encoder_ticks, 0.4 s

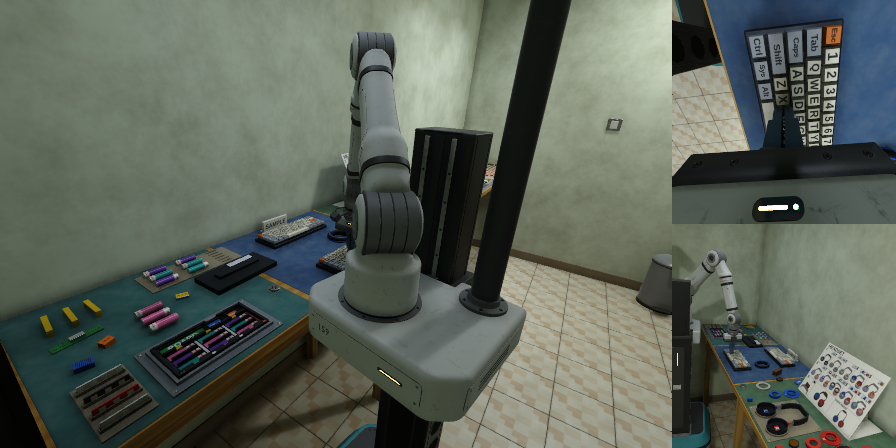R joints 130 37 124 1 19 -138, -214 -325 46, 0 0 -100, 13 -99 0, 2. Torso joints 592. Base. Camera 529 336 523, -66 -66 -36, -71 70 3
3530,2470,3463,2055,2259,477,2,592,0,0,2048

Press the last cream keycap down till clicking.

3530,2489,3459,2055,2246,476,6,592,0,0,2048
